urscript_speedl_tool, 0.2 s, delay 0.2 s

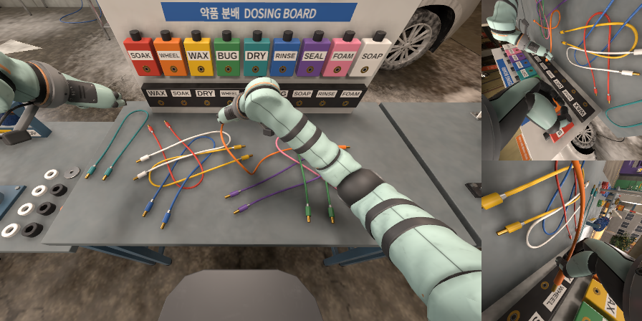R -27 375 448, 8 59 80, -96 27 -10, 0, tips 22 52 95, 14 53 93, 4 45 103. L -300 249 340, -41 59 69, -91 -27 -32, 0, tips 15 -31 90, 15 -47 91, 5 -36 63. Base. Head 0 45. Camera 1327, 0 81 58, 100 0 0

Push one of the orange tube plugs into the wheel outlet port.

speedl(in_tool([0.000, 0.000, 0.009, 0.00, 0.01, -0.01]), a=5) # right
rq_move(255) # right
set_thumb([0.000, 0.000, 0.000]) # right
set_index([0.000, 0.000, 0.000]) # right
set_middle([0.000, 0.000, 0.000]) # right
speedl(in_tool([0.000, 0.000, 0.000, 0.00, 0.00, 0.00]), a=5) # left
rq_move(255) # left
set_thumb([0.000, 0.000, 0.000]) # left
set_index([0.000, 0.000, 0.000]) # left
set_middle([0.000, 0.000, 0.000]) # left
set_base([0.000, 0.000, 0.00])
set_head([0.00, 0.00])
